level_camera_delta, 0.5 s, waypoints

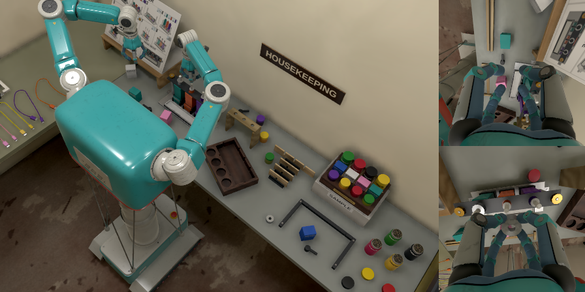R -67 1308 1250, 6 100 3, -7 4 -100, 26, tips 0 -20 123, 19 0 123, 0 19 123, -20 0 122. L -323 1275 1326, 0 100 -1, -21 1 98, 35, tips 0 24 123, 24 0 123, 0 -24 123, -24 0 123. Base. Camera 1545, 3 83 56, 100 -4 0

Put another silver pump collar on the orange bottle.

R494527510500495499485t500513494i482499491m500481491r518499491 L501499499500499501499t500500500i500500500m500500500r500500500 B500500500
